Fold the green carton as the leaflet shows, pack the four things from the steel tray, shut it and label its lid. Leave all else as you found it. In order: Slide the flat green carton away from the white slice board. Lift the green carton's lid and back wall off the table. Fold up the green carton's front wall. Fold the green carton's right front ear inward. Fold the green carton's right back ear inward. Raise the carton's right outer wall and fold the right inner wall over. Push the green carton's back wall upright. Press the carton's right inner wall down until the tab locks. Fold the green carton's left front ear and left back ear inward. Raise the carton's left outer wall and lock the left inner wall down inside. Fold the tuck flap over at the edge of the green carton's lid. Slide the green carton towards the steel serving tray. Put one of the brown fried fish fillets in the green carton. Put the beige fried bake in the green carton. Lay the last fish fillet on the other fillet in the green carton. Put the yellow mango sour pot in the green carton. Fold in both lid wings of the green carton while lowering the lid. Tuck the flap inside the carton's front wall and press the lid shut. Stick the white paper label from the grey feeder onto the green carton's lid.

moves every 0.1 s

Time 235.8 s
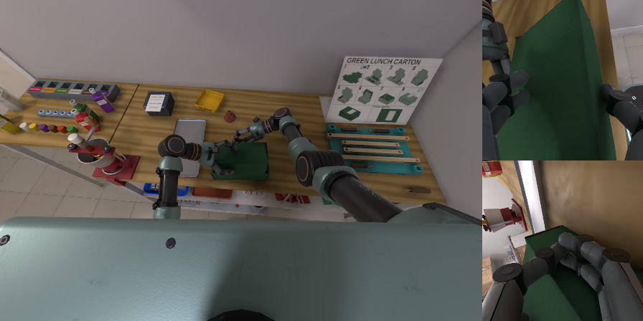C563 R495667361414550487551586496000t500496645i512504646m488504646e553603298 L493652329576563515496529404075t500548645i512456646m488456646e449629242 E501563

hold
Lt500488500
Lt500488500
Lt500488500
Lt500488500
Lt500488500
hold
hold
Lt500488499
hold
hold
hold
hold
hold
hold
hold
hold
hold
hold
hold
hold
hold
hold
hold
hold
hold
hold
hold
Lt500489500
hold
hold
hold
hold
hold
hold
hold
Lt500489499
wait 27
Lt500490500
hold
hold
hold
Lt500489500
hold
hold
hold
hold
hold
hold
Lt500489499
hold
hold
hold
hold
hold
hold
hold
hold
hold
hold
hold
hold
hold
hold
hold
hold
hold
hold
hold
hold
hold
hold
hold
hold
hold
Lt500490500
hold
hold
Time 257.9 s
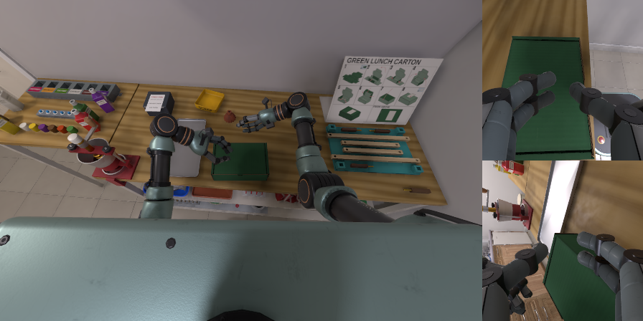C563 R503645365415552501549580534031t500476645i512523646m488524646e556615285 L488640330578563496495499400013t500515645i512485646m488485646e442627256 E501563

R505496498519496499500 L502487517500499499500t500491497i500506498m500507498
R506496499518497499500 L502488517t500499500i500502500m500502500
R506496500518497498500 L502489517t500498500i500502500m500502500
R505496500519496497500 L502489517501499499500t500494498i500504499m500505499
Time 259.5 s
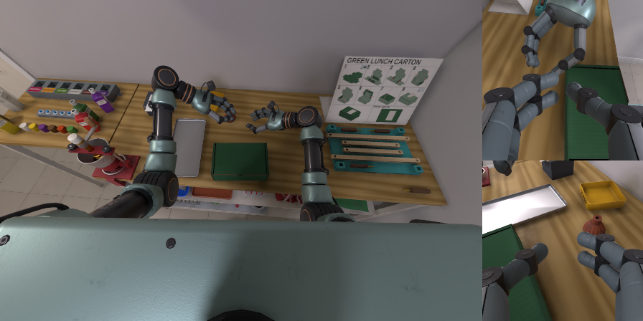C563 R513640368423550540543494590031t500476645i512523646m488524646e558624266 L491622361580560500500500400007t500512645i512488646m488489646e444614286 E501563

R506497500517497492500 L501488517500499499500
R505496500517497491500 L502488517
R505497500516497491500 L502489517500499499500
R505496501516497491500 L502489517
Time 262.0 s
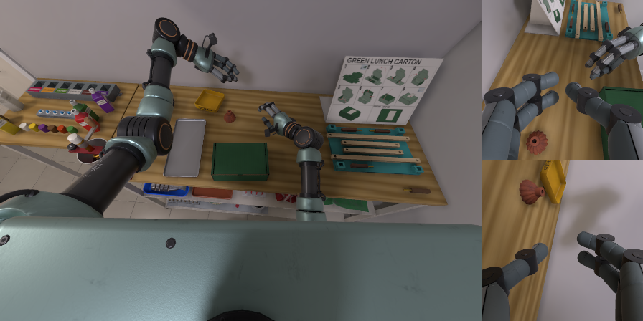C563 R524634372449537577480407531031t500476645i512523646m488524646e551628248 L494605391583556503504500400007t500512645i512488646m488489646e444587310 E501563

B500522501
B500530501
B500538501
R497498499 B499545502
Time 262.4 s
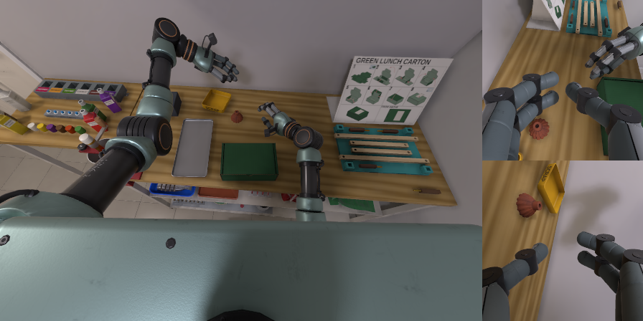C563 R524634372449537577480407531031t500476645i512523646m488524646e551628248 L494605391583556503504500400007t500512645i512488646m488489646e444587310 E501563

B499553502
B500559503
B500563503
B500566503
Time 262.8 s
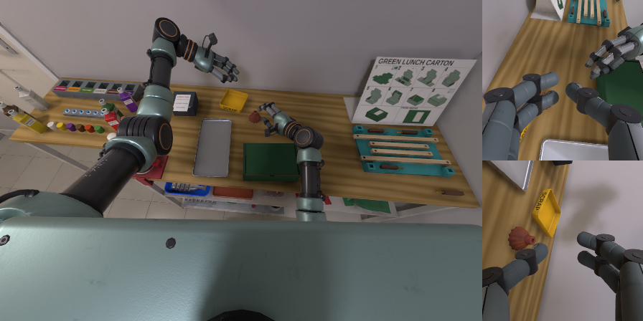C563 R524634372449537577480407531031t500476645i512523646m488524646e552628248 L494605391583556503504500400007t500512645i512488646m488489646e444587310 E501563

B499570503
B499572503
B499572503
B500571503
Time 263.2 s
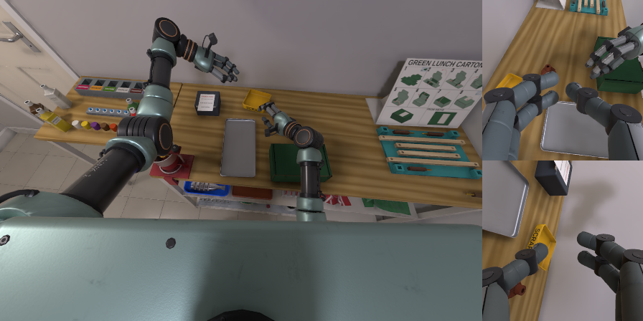C563 R525634372449538577479407531031t500476645i512523646m488524646e553628248 L494605391583556503504500400007t500512645i512488646m488489646e445587310 E501563

B500572503
B500568503
B500565503
B500560503
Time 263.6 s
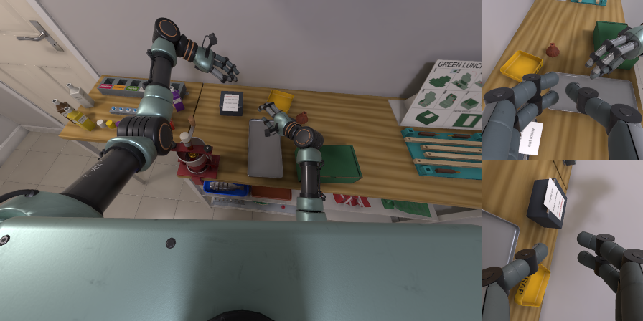C563 R525634372449538577479407531031t500476645i512523646m488524646e553628248 L494605391583556503504500400007t500512645i512488646m488489646e445587310 E501563

B499556502
B499549502
B500540502
B500534502
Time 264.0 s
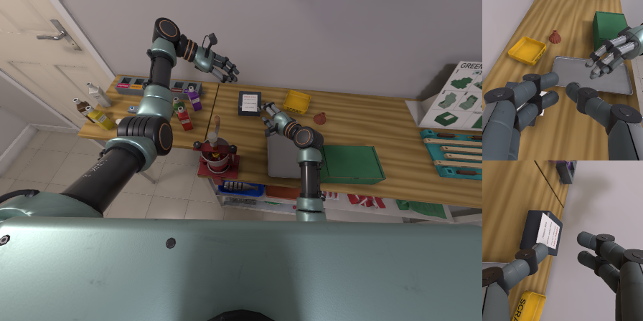C563 R525634372449538578479407531031t500476645i512523646m488524646e553628248 L494605391583556503504500400007t500512645i512488646m488489646e446587310 E501563

B500527501
B500518500
B500508500
hold
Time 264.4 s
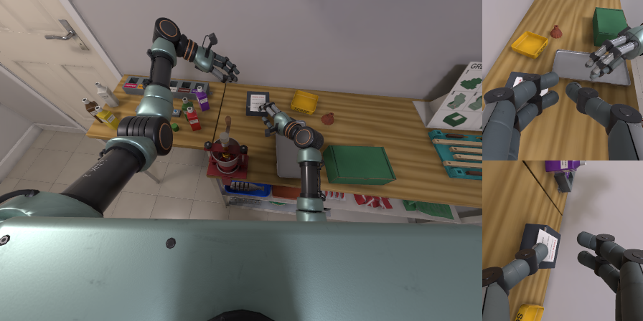C563 R525634372449538577479407531031t500476645i512523646m488524646e553628248 L495605391583556503504500400007t500512645i512488646m488489646e446587310 E501563

hold
hold
hold
hold
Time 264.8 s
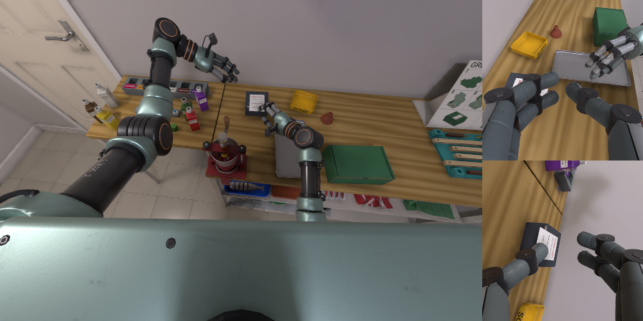C563 R524634372449537577480407531031t500476645i512523646m488524646e551628248 L494605391583556503504500400007t500512645i512488646m488489646e444587310 E501563

hold
hold
hold
hold
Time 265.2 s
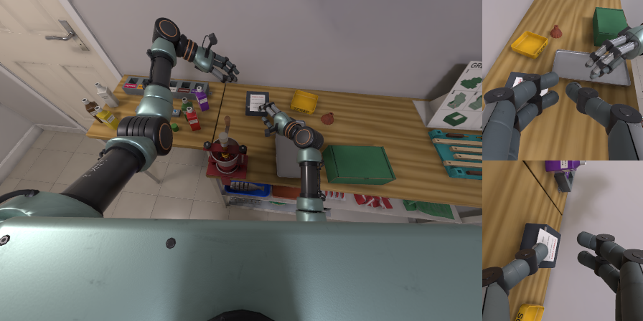C563 R524634372449538577480407531031t500476645i512523646m488524646e552628248 L494605391583556503504500400007t500512645i512488646m488489646e444587310 E501563

E495489
E485465
E475439
E470428
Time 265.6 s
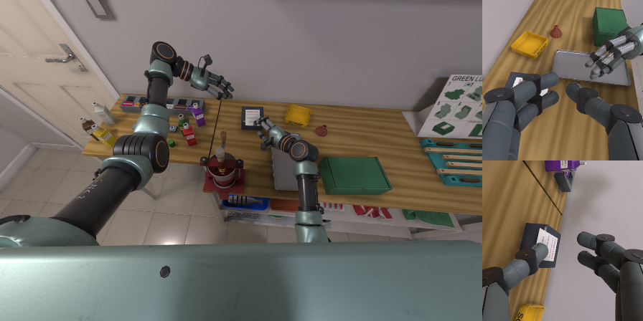C557 R518636371446537575478407530031t500476645i512523646m488524646e551630249 L487607389583556507509500400007t500512645i512488646m488489646e441589306 E498557

E475439
hold
hold
hold
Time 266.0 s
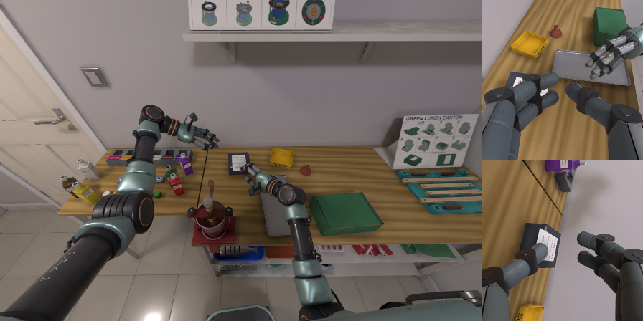C545 R506639369439537570476407529031t500476645i512523646m488524646e550633250 L474610384582556514517500401007t500512645i512488646m488489646e435592298 E493545

hold
hold
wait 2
R496521503t500502500i500499500m500499500
R493542509t500505498i500496499m500497499
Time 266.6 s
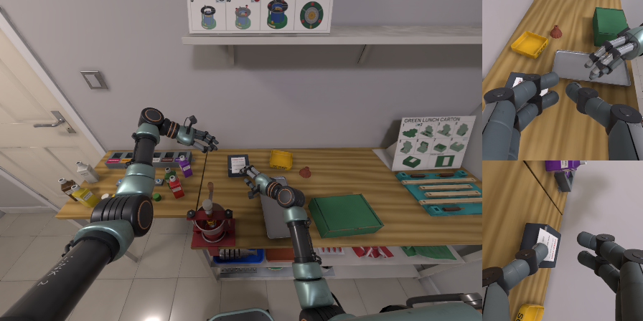C545 R505643370439537570475407528031t500476645i512523646m488524646e550633250 L473610384582556514517500402007t500512645i512488646m488489646e435593297 E493544

R492548519t500502500i500499500m500499500
R493540530t500499500
R495532540
R497524543
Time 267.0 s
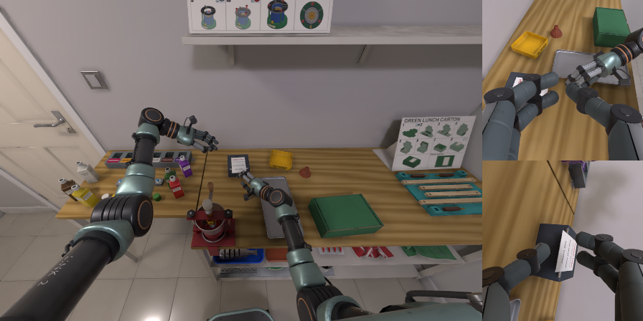C545 R502661382439537570476407528028t500477645i512522646m488523646e550631262 L473610384582556514517500402007t500512645i512488646m488489646e435593297 E493544

R499513528
hold
R500499498
hold
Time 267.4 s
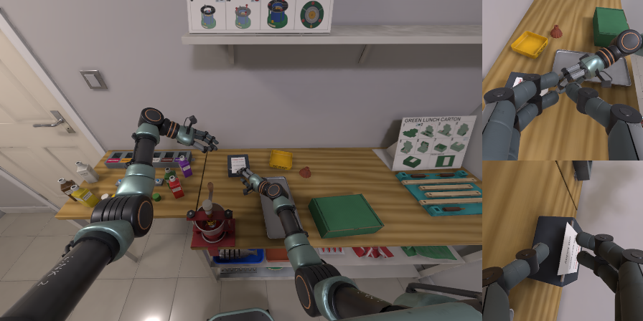C545 R502664389439537570476407528029t500476645i512522646m488523646e550629270 L473611384582556514517500402007t500512645i512488646m488489646e435593297 E493544

hold
hold
hold
R499499500
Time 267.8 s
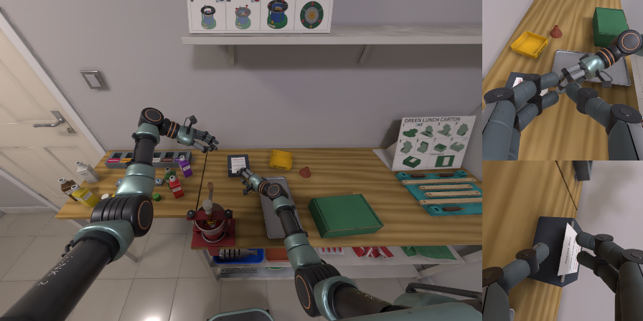C545 R502664389439538570476407528029t500476645i512522646m488523646e550629270 L473611384582556514517500402007t500512645i512488646m488489646e435593297 E493544

hold
hold
hold
hold
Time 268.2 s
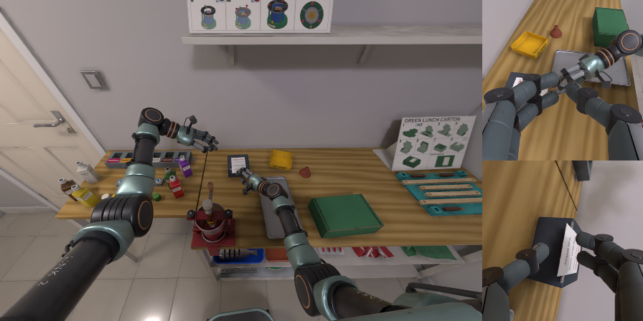C545 R501664389439537570476407528029t500476645i512522646m488523646e550629270 L473610384582556514517500402007t500512645i512488646m488489646e435593297 E493544

R499503513
R498505527t500504499i500497499m500498499
R498504530t500502500i500497500m500498500
R499502522t500501500i500499500m500499500
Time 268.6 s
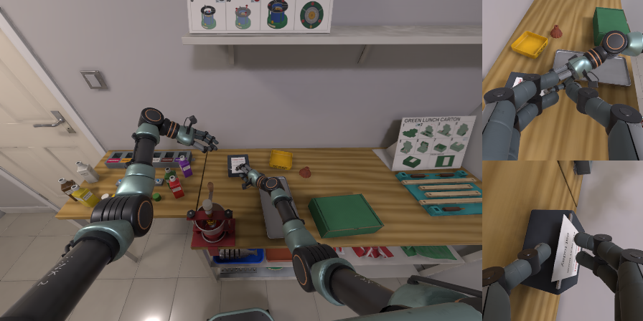C545 R500666399439537570476407528025t500479645i512520646m488522646e550624280 L473611384582556514517500402007t500512645i512488646m488489646e435593297 E493544

R500500511t500503500i500497500m500497500
Rt500499500i500501500m500501500
Rt500503500i500498500m500498500
R500498498t500502501i500498501m500498501
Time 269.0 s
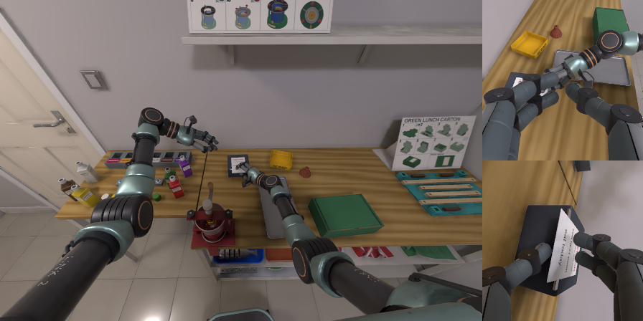C545 R500666401439537570476407528023t500480645i512519646m488521646e550622284 L473610384582556514517500402007t500512645i512488646m488489646e435593297 E493544

Rt500504501i500496501m500496501
Rt500504500i500496500m500496500
Rt500505500i500494500m500495500
Rt500505500i500494500m500495500
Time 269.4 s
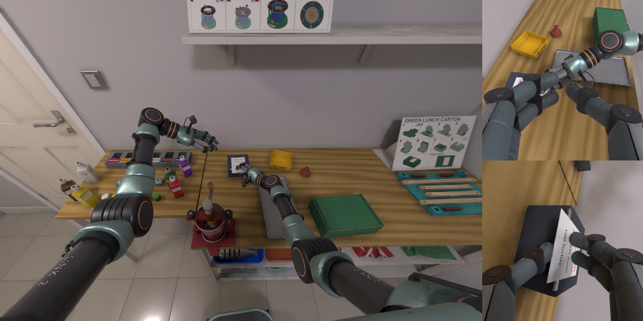C545 R500666401439538570476407528013t500485645i512514647m488516647e550622284 L473611384582556514517500402007t500512645i512488646m488489646e435593297 E493544

Rt500505500i500495500m500495500
Rt500505500i500494500m500495500
Rt500505500i500494500m500495500
Rt500505500i500494500m500495500
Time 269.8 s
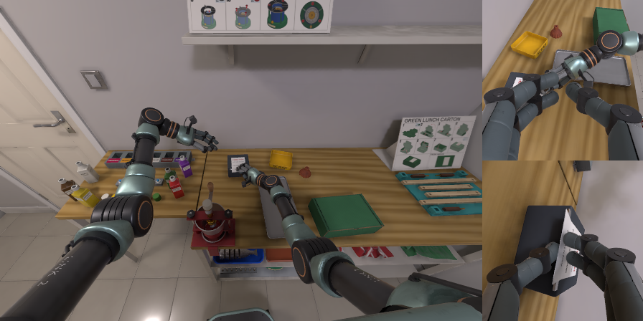C545 R500666401439538570476407528002t500490646i512508647m488510647e550622284 L473611384582556514517500402007t500512645i512488646m488489646e435593297 E493544

Rt500505500m500495500
Rt500500499i500499499m500495500
Rt500503498i500496498m500498499
Rt500506497i500494497m500498498
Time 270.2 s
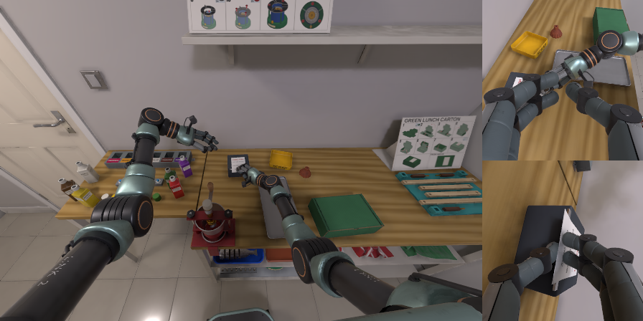C545 R500666401439537570476407528000t500491646i512507647m488507647e550622284 L473611384582556514517500402007t500512645i512488646m488489646e435593297 E493544

hold
Rm500499499
hold
hold
hold
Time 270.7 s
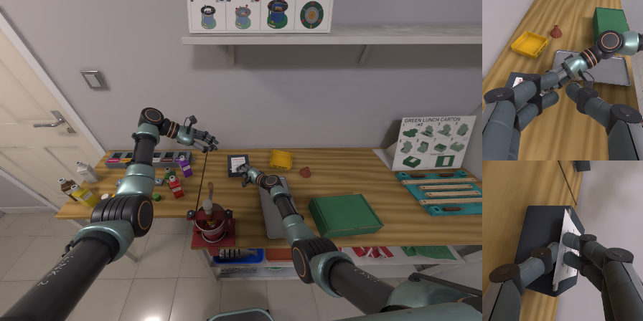C545 R500666401439537570476407528000t500492645i512507647m488507646e550622284 L473610384582556514517500402007t500512645i512488646m488489646e435593297 E493544

hold
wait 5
R501498498
R501497498
hold
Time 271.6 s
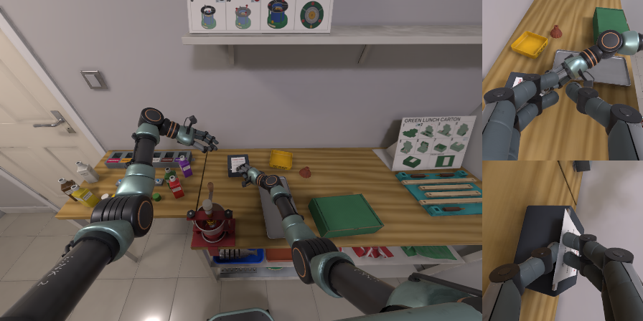C545 R500666401439537570476407528000t500492645i512507647m488507646e550622284 L473611384582556514517500402007t500512645i512488646m488489646e435593297 E493544

hold
hold
R501490496505499504500
R501481493509499507500
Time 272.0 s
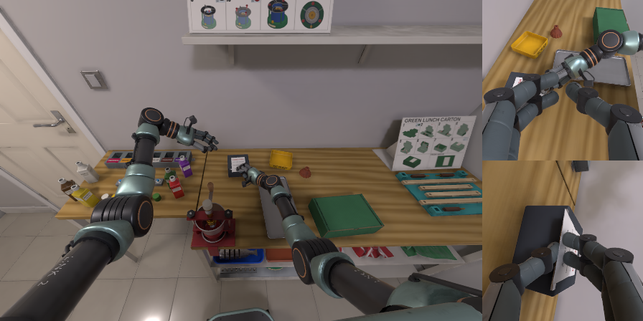C545 R500665400438534571477406526000t500493645i512507647m488507646e550622283 L473611384582556514517500402007t500512645i512488646m488489646e435593297 E493544

R502475487510500508500i500494498
R502470482508500507500i500495498m500497499
R502470474506500505500
R502472467504500503500
